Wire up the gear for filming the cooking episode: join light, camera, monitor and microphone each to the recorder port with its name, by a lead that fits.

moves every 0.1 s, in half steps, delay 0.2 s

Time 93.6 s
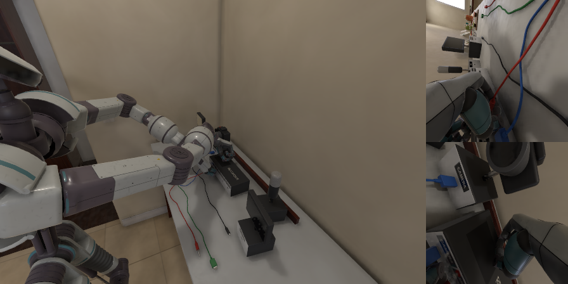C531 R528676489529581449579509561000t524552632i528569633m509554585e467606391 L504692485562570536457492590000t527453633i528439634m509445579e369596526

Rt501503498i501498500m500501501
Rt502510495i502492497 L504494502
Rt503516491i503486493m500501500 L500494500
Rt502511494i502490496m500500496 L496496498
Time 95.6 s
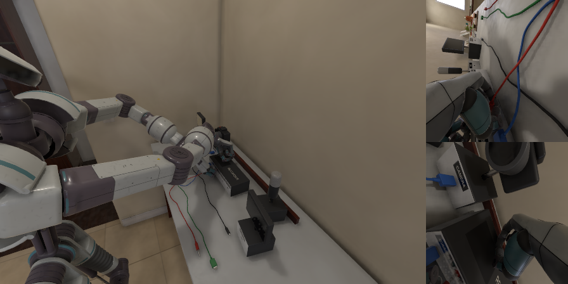C531 R528676489529581449579509560000t524550631i529569632m509556577e467606391 L502692484562570536457491590000t525456633i528430634m509446587e367596526

Rt502514493i502490496 L497502503499500501500t499504500
Rt503517492i502486494m501500500 L492502500497500503500
Rt502512494i501489496m500500496 L486500497496500504500t500503500
Rt501507496i500493498 L479498495496500504500t500503501
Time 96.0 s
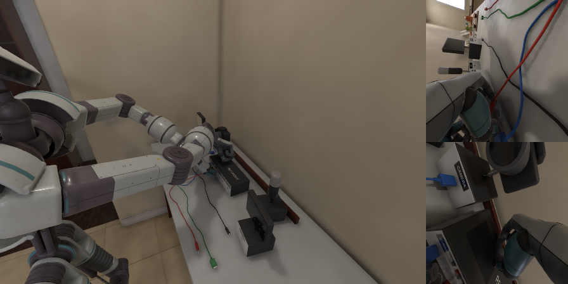C531 R529676489529581449579509560000t524553630i529568631m509555583e467606391 L501692483561570536457492590005t524460633i527423635m508445593e366595526

Rt501502498i500497500m500500497 L480492494496502504500
Rt500498500i499501502m500501497 L483490494496502504500
Rt500495501i500504503 L489492497496500504500t500499500
Rm500500502 L493496498t500498500
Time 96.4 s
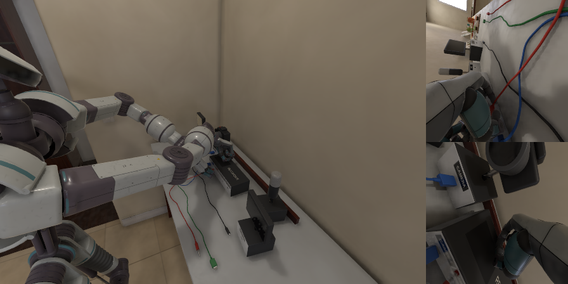C531 R528676489529581449579510560000t524553631i529568632m509555579e467606391 L497691482559573534457493590008t524463633i527423635m508445593e365592527

Rt500498501m500499505
Rt501506498i501497500m500499506 L500500500499502501500
Rt503514494i502490496 L501502501
Rt503516491i502486493m500500499
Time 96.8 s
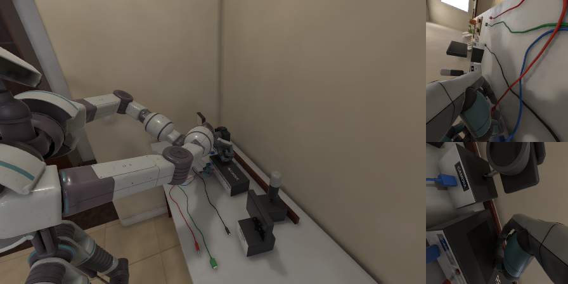C531 R528676489529581449579510561000t524549632i529569633m509555581e467606391 L496690481558574533457494590006t524461634i527423635m508445593e364590527

Rt502512493i501489495m500500496
Rt502507496i501493498
Rt501502498i501497500m500500497
Rt500498500i499502502m500501497
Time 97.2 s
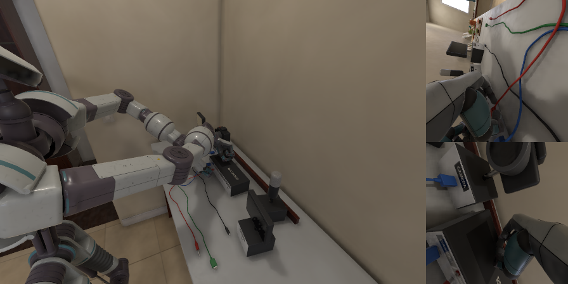C531 R529676489529581449579509560000t524554630i529568632m509555580e467606391 L496690481558575532458494591006t524461634i527423635m508445593e365590527

Rt500495501i499504503 L503502503
Rm500500502 L503500503
Rt500498501m500499505
Rt501506498i501497500m500499506
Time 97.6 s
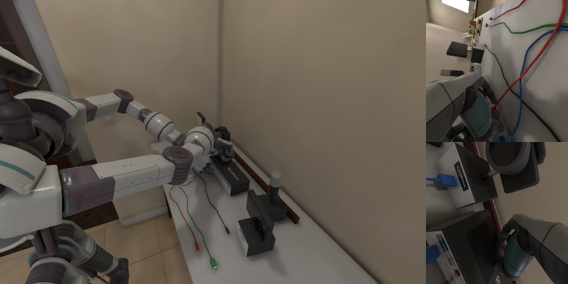C531 R528676489529581449579510560000t524550631i529569632m509556577e467606391 L496690481558575532458494591006t524461634i527423635m508445593e365589527

Rt502514494i502490496
Rt503516491i502487494m500501500 Lt500497500i500503501
Rt502511493i501489495m500500496 Lt500495500i500504501
Rt501506496i498495498 Li500505500
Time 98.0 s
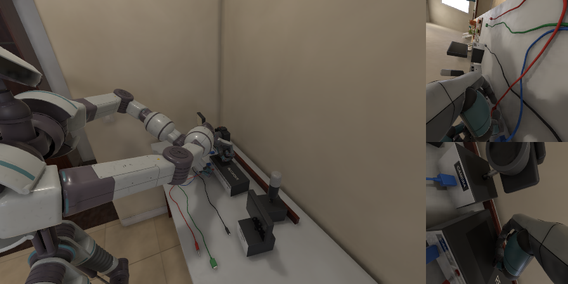C531 R529676489529581449579509560000t524554630i530568632m509555583e467606391 L496689481558575532458494591006t524461634i527423635m508445593e365589527

Rt500502499i496501501m500500497 Lt500496500
Rt500498501i497504503m500501497 Lt501499499i501503499
Rt500495502i499506504 Lt501494496i501507496m501500497
Rm500500501 Lt501489494i502512494m501501496
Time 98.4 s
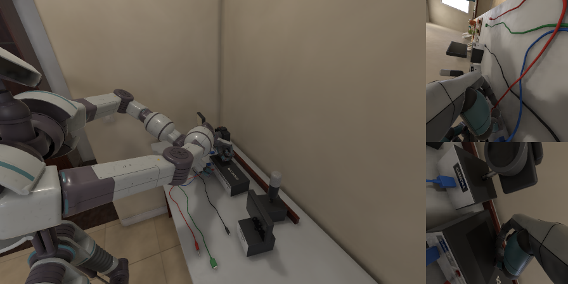C531 R528676489529581450579509560000t524553630i530567632m509555579e467606391 L495690481558575532458494590000t524456634i527428636m508445593e365590527

Rm500499505 Lt501491495i502510495
Rt500502499i500503502m500499506 Lt500494497i501505498m500500496
Rt502510495i501496499 Lt500496499i501502500m500500496
Rt503517491i502490495m500500501 Li500502500m500500496
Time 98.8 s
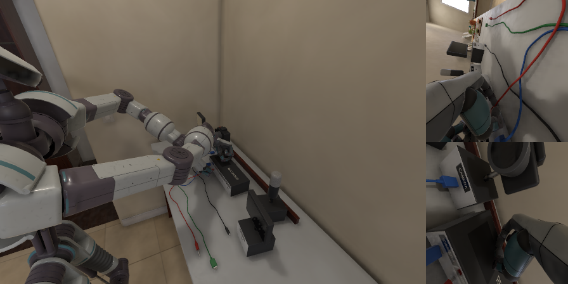C531 R528676489529581449579510561000t524548632i529567631m509555581e467606391 L496690482558575532458494590000t525454633i528432634m509446589e365590527

Rt502513493i501491497m500501497 Lt499497499m500500496
Rt501507496i499496498m500500496 Lm500500496
Rt500502499i496501502m500500497 L506504503i500502500
Rt500498501i497504503m500501497 L508502506t499498499i500501500m500499499
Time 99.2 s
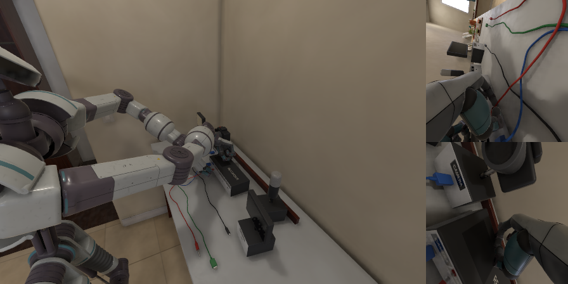C531 R529675488529581450579509560000t524554630i533566631m509555581e467606391 L496689481558575532458494590000t525455633i528432634m509446584e365590527

Rt500495502i498506504m500501497 L511502506m500499502
Ri499506503m500500501 L515502508m500500504
Rm500499504 L517504509i500500501m500501505
Rt501506497i500499501m500499506 L518504511m500501504
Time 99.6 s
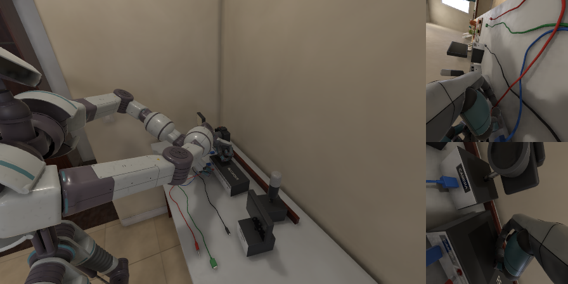C531 R527676489529581450579509561000t523549632i529567632m509556577e467606391 L496689481558575532458494591000t525455633i528432634m509445583e366589527

Rt503514493i502492497 L515504511t499499499m500500503
Rt503517491i502489495m500501500 L514504509m500500503
Rt502512493i501492496m500500496 Lt499499500
Rt501506497i498496499m500500496
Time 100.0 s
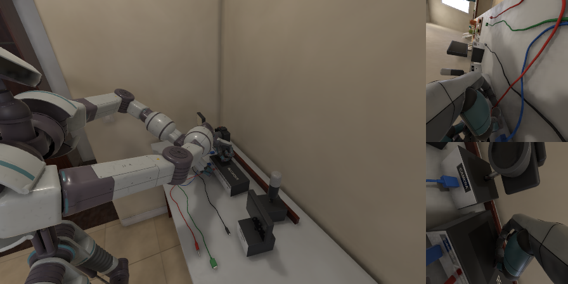C531 R528676489530581449579509561000t524553630i531566631m509555583e467606391 L497690482558575532458494591000t525456633i528432634m509446588e367589527

Rt500501499i496502502m500500497 Li499498502m500500501
Rt500497501i497505503m500501497
Rt500495502i498507504
R507514496m500500502 L507502505t500500499i500499501m500500501
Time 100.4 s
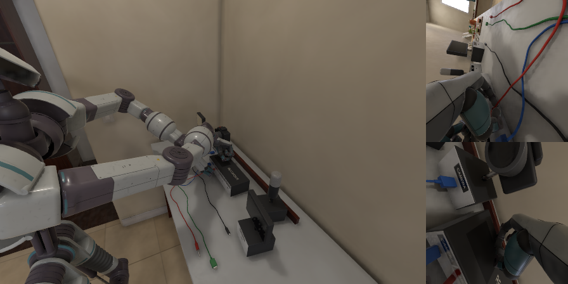C531 R527676489529581450579509561000t523552630i530566632m509555579e467606391 L498690482558575532458494591000t524456634i528432634m509446590e367589527

R507512496m500499505 L503500500t500503500i499495502m499500502
R509510495t501506497i501501501m500499506 L501500499t500506500i498490501
Rt502514493i501494498 Lt500507501i498489501m500499502
Rt503516491i502491495m500500499 L500502500t500505500
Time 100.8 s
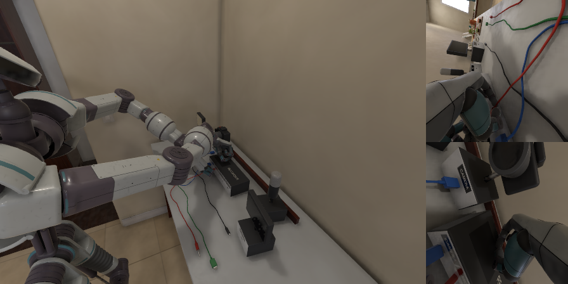C531 R527676489529581449578510561000t523548632i529567631m509555581e467606391 L498689482559574532458494591000t524457633i528430634m508446592e367589527

Rt502510494i501495497m500500496 L497492500
R499516499t501504498i498499500 L491482508499498499500
Rt500499500i496504503m500500497 L482480525496496496500
Rt500495502i497508504m500501497 L471482546493494490500
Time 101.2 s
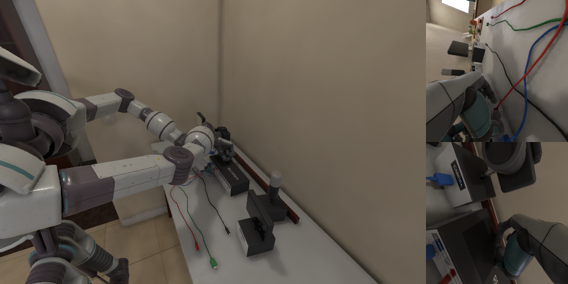C531 R529675488529581450579509560000t523553629i533565630m509555580e467606391 L498687481558575532458494591010t524463634i526421635m509445593e365588527

Rm500501499 L467492558491492484500
Rm500500503 L469508555489492485500
Rt501502500i500504503m500499506 L480522540493494490500
Rt502510496i501497500 L492526524497496494500
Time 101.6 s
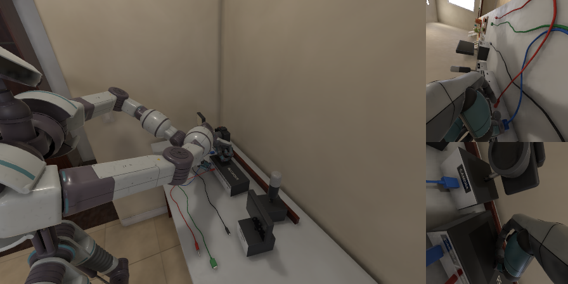C531 R527676489530581450578510561000t522549631i530567631m509556578e467606391 L491684491562571532453502588010t524463633i526420635m509445593e353587529

Rt503516491i502490495m500500501 L498532513
Rt502513493i501492496m500501497 L503520506
Rt502507497i499496499m500500496
Rt500501499i496502502m500500497
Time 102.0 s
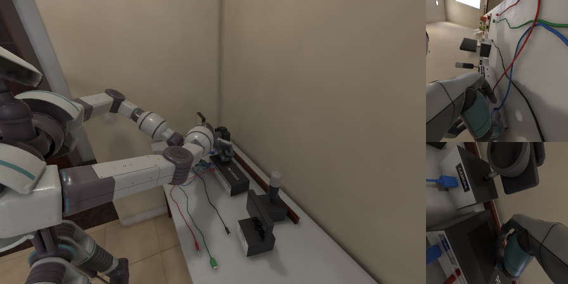C531 R529675488530581449579509560000t523554630i533565631m509555582e467605391 L490689495564570531451506587010t524463633i526420635m509445593e352590528

Rt500497501i497505503m500501497
Rt500495502i498507504
Rm500500501
Rm500499504
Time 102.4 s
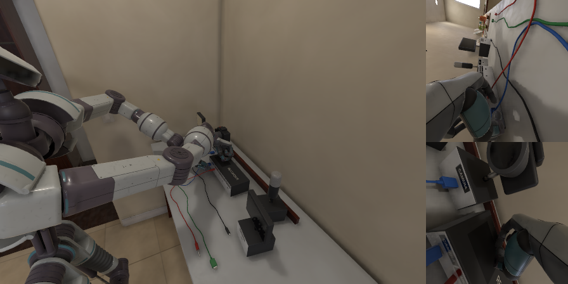C531 R527676489529581450579509561000t522551631i530567631m509556578e467606391 L489690496564570531451506587010t524463633i526420635m509445593e351591528

Rt502506497i501501501m500499506 L504504499
Rt503513493i502494497 L506506500
Rt503516491i502490495m499500500
Rt502510494i501493497m500500496
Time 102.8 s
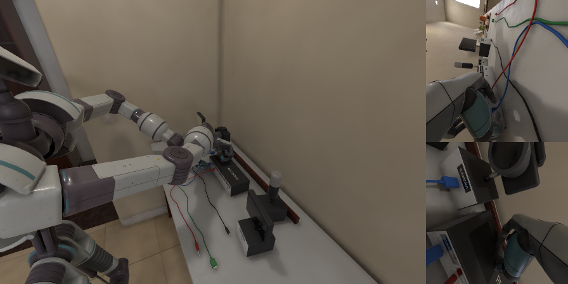C531 R528676489529581449579510561000t523551631i530567631m509555582e467606391 L490690495564570531451506587010t524463633i526420635m509445593e352591528

Rt501505497i498498500
Rt500500499i495505503m500500497
Rt500496502i496508504m500501497
Rt500495502i498508504 L503498503t500498500i500501500
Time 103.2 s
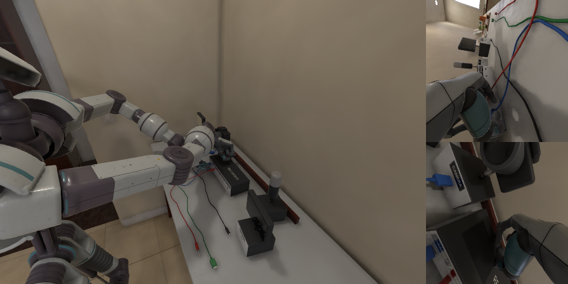C531 R528676489529582450579509560000t523553630i532565631m509555579e467606391 L490690495564570531451506587010t524463633i526420635m509445593e352591528

Rm500500502 L507498499t500494500i500504500
Rt500499501m500499505 L511500498i501505500
Rt502508497i501499501m500499506 Li501505500
Rt503515492i502492496m500500503 Lt500498500i501505500
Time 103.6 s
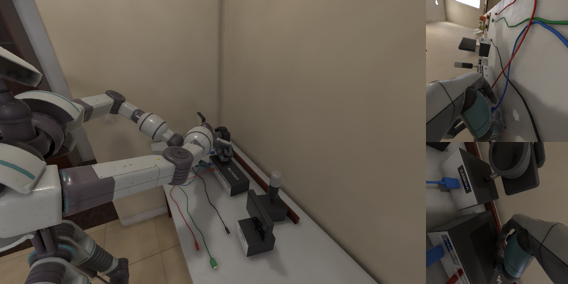C531 R527676489530581450578510561000t522548631i530567631m509555579e467606391 L490689495564570531451506587005t524460634i526423635m509445593e352591528

Rt503516491i502489495m500500499 Lt500498500i500504500
Rt502510495i500493497m500500496 Lt500501499i500501499
Rt501505498i497499501 L506504503t501493496i502508496m500501497
Rt500501500i495505504m500500497 L507504505t502486493i503514493m500501496
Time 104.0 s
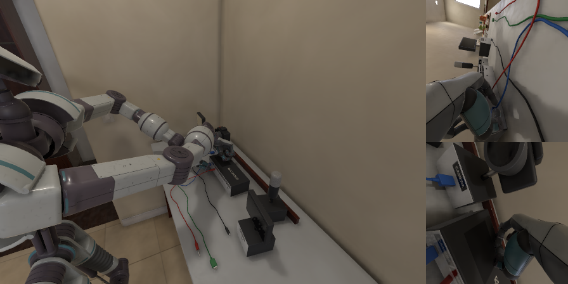C531 R530675488529581450580509560000t523554629i535563630m509555582e467605391 L491689495564570531451506587001t524457634i527427636m509445593e353591528

Rt501496502i497507504m500501497 L510502507t502484492i503515492m500501496
Rt500495502i498508504 L514500506t501488495i501510495m500500496
Rm500500502 L515500505t500492497i499506498m500500496
Rt500499500i500506503m500499506 L517500504t499496499i498503500m500500496
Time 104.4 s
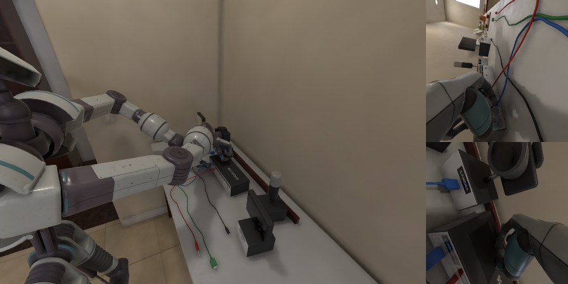C531 R527676490530581450578509561000t522550631i530566632m509556577e467606391 L491690496564570531451506587000t525453631i531434633m509446589e354591528

Rt502508496i501498499m500499506 Lm500500496
Rt503515492i501491495m500500503 Lt500497499i500502500m500500496
Rt503516492i501488494m500501499 Lt500497500i500501500m500500496
Rt502510495i500492497m500500496 Lt500498500i500500501m500500497
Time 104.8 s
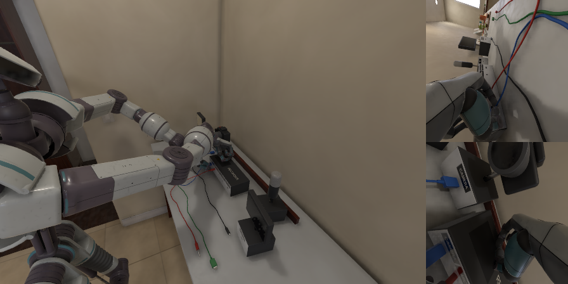C531 R528676489530581449579510561000t523552630i530568632m509555583e467606391 L492690496564570531451506587000t524454632i528434633m509446584e355590528

Rt501505498i497497500m500500497 Lt500498501i500499501m500499498
Rt501501500i495504503m500500497 Lm500499500
Rt502498500i498504502m500501500 L507504505t499499501i499498501m500499502
Rt501490501i499510503m500499506 L501504504499500501500t499504501i499493501m500500507
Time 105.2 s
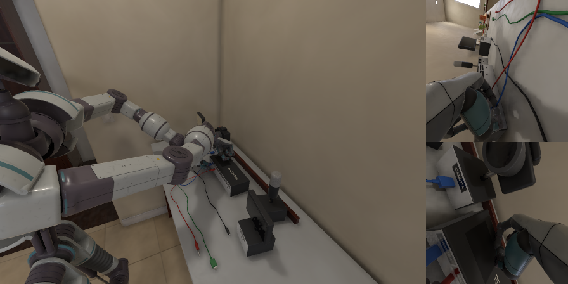C531 R527676489529582450579509561000t522553630i531565631m509555579e467606391 L492690496564570531451506587000t525455632i528433634m509445580e355590528

Rt500481504i499517504m500498510 L500504503t499509501i498488501m500500507
Rt500481502i499519504m500500508 Lt500510501i499488501m500500508
R507506496t500488501i497517504m500501508 L500500500t500509501i499490501m500500507
R509498498499502499500t501497500i497514505 L494494500t500506501i499496500
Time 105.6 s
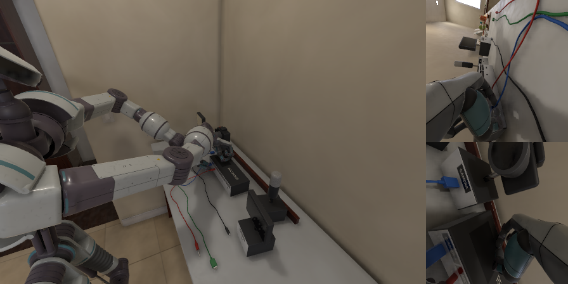C531 R528676489530581449579510561004t522539633i530572632m509554586e467606391 L492690496564570531451506587005t524460633i527424635m509445587e355589528

R510486496500502497500i496511505m500500504 L487484498t500501500i499500500
R506478495t501502500i497505503 L479474492i500501500
R499468482501502501500i498498500e529484476 L473472492500494506500
R493468457i500495499e549488450 L467476500498486513500t500499500
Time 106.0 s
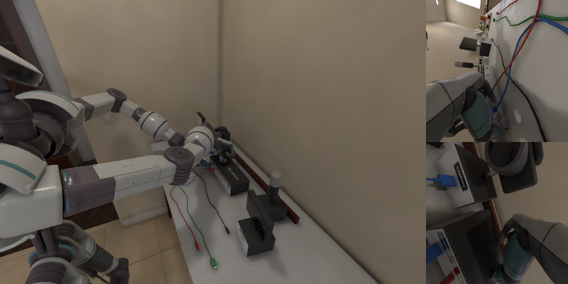C531 R529674488530581449579509561018t523533633i526588637m509555593e469605389 L490687496564570531451506587014t524466633i526418635m509445593e351588529

R493476425501504504500t500501500i501495498e567500416 L470484514496478517500
R493484401503506506500i501496499e575510393 L478486529496468522500
R492494382503508506500e571518380 L479494536498460527500
R489502376503508506500t500501500e562520375 L479494539498456527500
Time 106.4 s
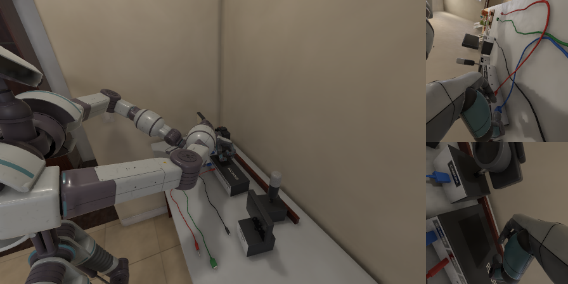C531 R527667478529582450580508560015t524534633i526583635m509555593e482604373 L483682498553576537441502581013t524465633i526419635m509445593e343590528

R488502375504508504500e550518377 L476496544498452521500
R485508375504510504500e539520380 L471502546499452517500
R484516376506512503500e530524382 L468508545501450513500
R487520376506512503500e523524383 L470508547501450510500
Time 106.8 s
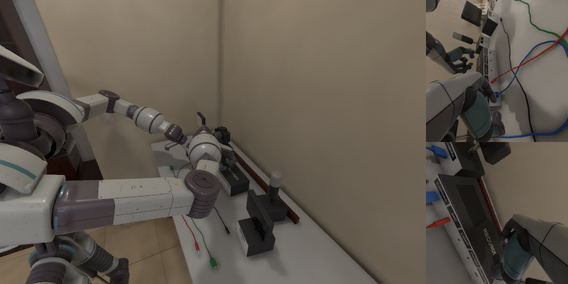C531 R524667453525585453582507557013t524535633i526582635m509555593e493608346 L478682507525584548419492558013t524465633i526419635m509445593e343590528

R489526376506512500500e515526383 L467512547501448504500
R488530378507512499500e508526384 L468512548501448499500
R488536381507512499500e500526385 L464516547500448494500
R488540381506512497500e495526385 L461516549499448490500
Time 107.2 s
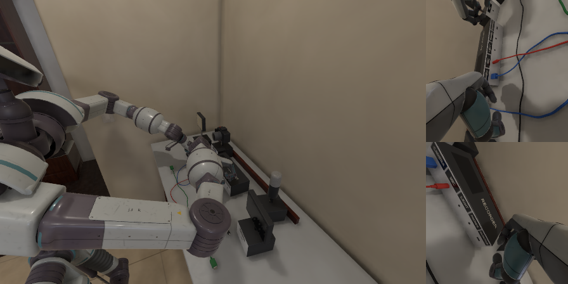C531 R521671427522587457586503551013t524535633i526582635m509555593e497614321 L470683517502585553404487525013t524465633i526419635m509445593e342592528

R488544383507512496500e489524388 L460516548498450486500
R488548386509512495500e483522390 L461518547495454483500
R490546398509510495500e480520402 L464518541494458481500
R492540412506510495500e478516414 L470514536494464481500
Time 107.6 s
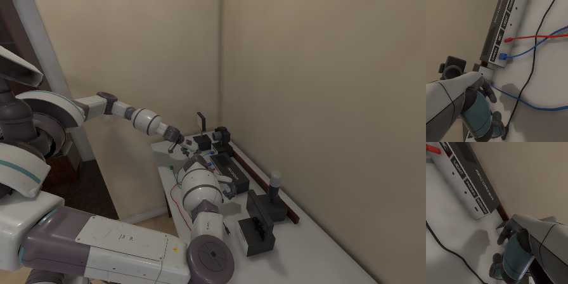C531 R518679403521589461590498544013t524535633i526582635m509555593e494619297 L461686527490587549401495489013t524465633i526419635m509445593e338593527

R493534433504508496500e481512438 L475514526495472483500
R498524456503504497500 L482510519498482489500
R498516477501502499500 L490508509497490494500
hold
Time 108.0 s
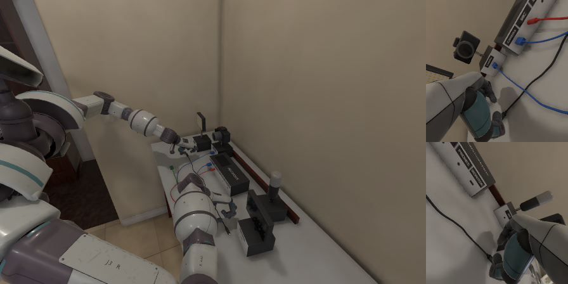C531 R516687386523591464592492538013t524535633i526582635m509555593e490621282 L456689533491590542407507465013t524465633i526419635m509445593e334592527

R500500500
hold
hold
L500500500
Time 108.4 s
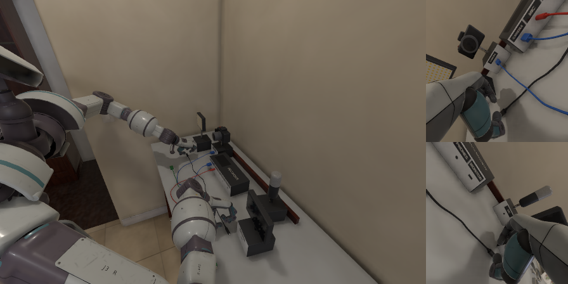C531 R516688385523591464592491537013t524535633i526582635m509555593e490621281 L455689534491591541408508462013t524465633i526419635m509445593e334592527

hold
hold
L496500501
R499500501
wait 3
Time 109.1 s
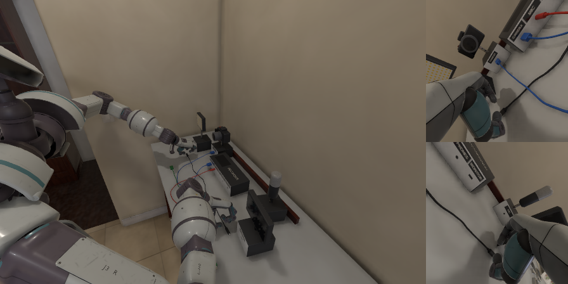C531 R516688385523591464592491537013t524535633i526582635m509555593e490621281 L454689534491591541408508462013t524465633i526419635m509445593e333591527

R504508496 L500508506
R509516492 L498514510501502501500
R513526488500498500500 L495524515
R518530487 L496530520501502499500
R513532488 L498532515501502499500
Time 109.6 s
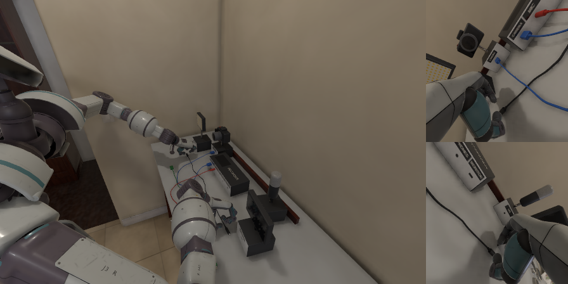C531 R517690384523590464592491537013t524535633i526582635m509555593e489622280 L454691536490590541407507463013t524465633i526419635m509445593e333592527

R506528495500498500500 L500526506
R501520499e500500503 L500520503
R500512500 L499512501
R501508499t501500501 L499508501
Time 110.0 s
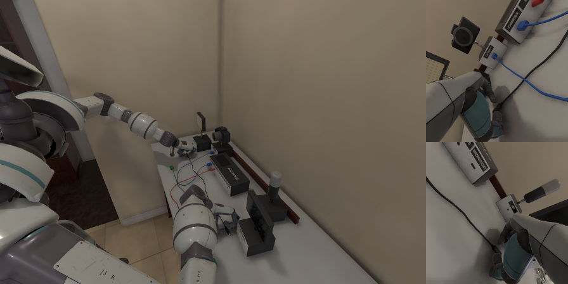C531 R519696382524590464592491539013t524535633i526582635m509555593e488623279 L454697538491590542407508464012t524465633i526419635m509445593e334594527

hold
hold
Ri500498500 Li500502500
Rt501503501i500495500 Lt501497501i501505500
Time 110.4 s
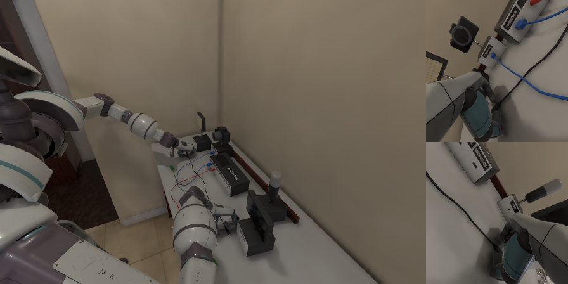C531 R519696382524591465592491539012t523536632i526582635m509555593e488623279 L454698538491590542407508464011t523464632i526419635m509445593e334595526

hold
Rt501503501i500495500 Li501505500
Rt501502501i500495500 Lt501498501i500505500
hold
Rt501502500i500495500 Lt501498501i501504501
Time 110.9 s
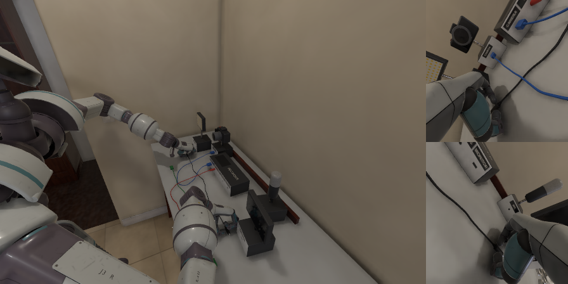C531 R519696382524591465592491539007t523538633i526577635m509555593e488623279 L454698538491590542407508464007t523461633i527424635m509445593e334594527

Rt501503500i500495500 Lt501497501i501504501
Lt501497500i501505500
R500508500t501503501i501496501 Lt500496500i500505500
Rt501503501i501496501 Lt500499500i500505500
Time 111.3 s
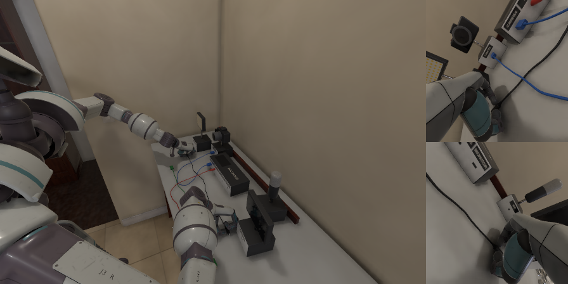C531 R519696382524591465592491539002t523541633i527573635m509554593e488623279 L454697538492590542407508464002t524459633i527428635m509445593e334594527

Rt501499500i501496500 Lt501498499i500502499
Rt501503498i501497498m500500499 L497510500t501494497i501506497m500500496
Rt501507496i501493496m500499496 Lt502489495i502510495
Rt502512495i502490495 Lt502489495i502511495m500500496
